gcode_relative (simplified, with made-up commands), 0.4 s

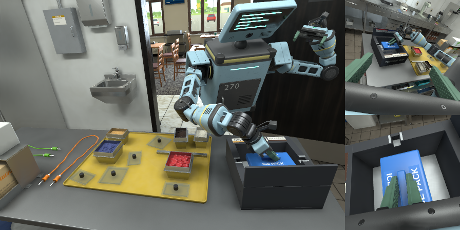R 637 -112 132, 15 67 -72, 98 -21 0, 16. L 236 286 481, 61 -73 -30, -72 -67 19, 110. Base. Camera 1200 -570 653, -89 12 -44, 17 98 -7

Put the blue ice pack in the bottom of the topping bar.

T1 G91 G1 X0.9 Y0.2 Z-63.2 A0.0 B0.0 C0.0 S0.0
